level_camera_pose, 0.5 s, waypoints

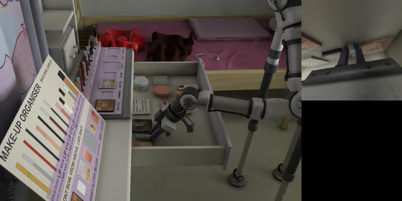R 14 789 873, -58 82 3, -5 0 -100, 21. Base. Camera 804, 1 58 81, 100 -2 0
R504697468442582503495500400021 B500500500

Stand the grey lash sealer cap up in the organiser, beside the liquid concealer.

R504696468444582503495500400012
